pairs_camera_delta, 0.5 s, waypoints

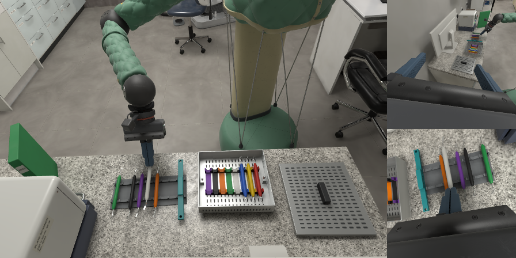R -130 96 706, 9 97 24, -100 8 4, 0. L 654 -160 336, -82 56 9, -23 -47 86, 110. Base. Camera 643, -8 -66 -75

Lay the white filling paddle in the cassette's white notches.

R: position x=+111 y=-20 z=-14 rotation rx=+0.2 ry=+0.7 rz=+0.9 grip=-1 | L: position x=+1 y=+1 z=+0 | base forward=+0 left=+0 turn_left=+0.0
